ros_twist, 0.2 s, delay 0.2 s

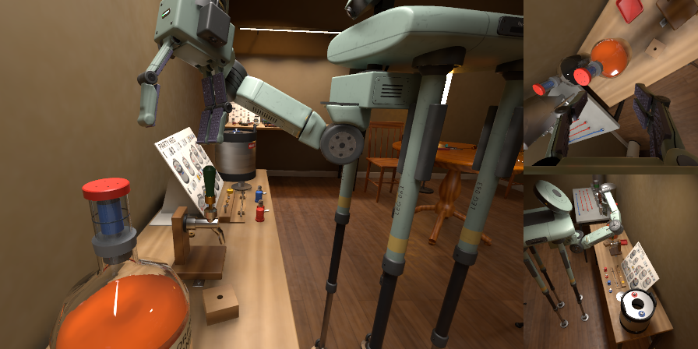R 613 308 367, 17 34 -92, -77 -54 -34, 75. Base. Camera 578 640 403, -19 -94 -29, -98 19 3

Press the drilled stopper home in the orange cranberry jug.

twist: {linear: {x: 0.000, y: 0.000, z: 0.000}, angular: {x: 0.00, y: 0.00, z: 0.00}}
gripper: {position: 0.075}
cmd_vel: {linear: {x: 0.000, y: 0.000}, angular: {z: 0.00}}
